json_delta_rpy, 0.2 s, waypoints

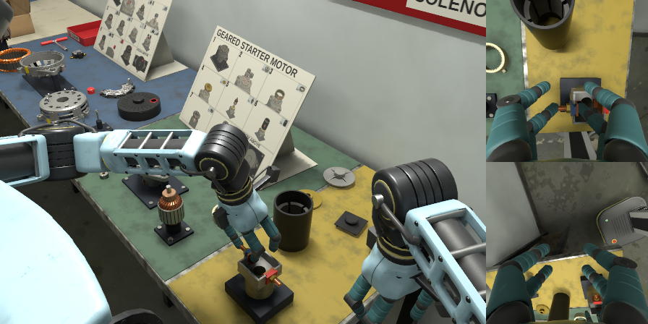R 422 -281 1010, 7 -5 -100, -88 46 -9, 48, tips 19 -32 131, 19 32 131, -19 31 131, -19 -31 131. L 466 -22 951, 22 -12 -97, -25 -97 6, 47, tips 19 32 131, 19 -32 131, -19 -20 130, -19 23 131. Base. Camera 3 -335 1533, 66 48 -58, 59 -81 0

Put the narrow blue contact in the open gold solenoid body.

{"right": {"position": {"x": 0.1, "y": 0.0, "z": 0.0}, "thumb": {"thumb_x": 0.0, "thumb_y": -0.3, "thumb_z": 0.0}, "index": {"index_x": 0.0, "index_y": 0.2, "index_z": 0.2}, "middle": {"middle_x": 0.0, "middle_y": -0.1, "middle_z": 0.1}, "ring": {"ring_x": 0.0, "ring_y": 0.1, "ring_z": 0.1}}, "left": {"position": {"x": -0.3, "y": -0.7, "z": -7.6}, "grip": 0.43, "thumb": {"thumb_x": 0.0, "thumb_y": 0.2, "thumb_z": 0.0}, "index": {"index_x": 0.0, "index_y": -0.3, "index_z": 0.0}, "middle": {"middle_x": 0.0, "middle_y": 15.7, "middle_z": -5.7}, "ring": {"ring_x": 0.0, "ring_y": -17.0, "ring_z": -5.5}}, "base": {"forward": 0.0, "left": 0.1, "turn_left": 0.0}}
